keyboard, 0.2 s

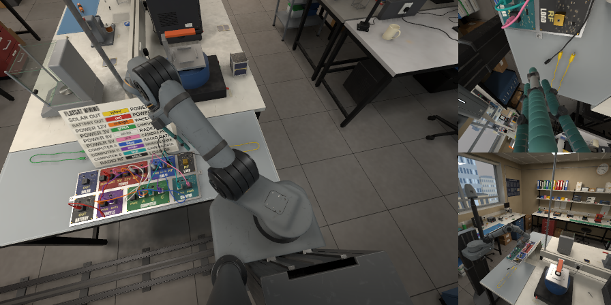R -161 663 385, 49 80 -34, -65 60 47, 28. Base. Camera 1708, 0 89 46, 100 0 0

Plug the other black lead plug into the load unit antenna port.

> d20 f15 w8 k3 q9 l6
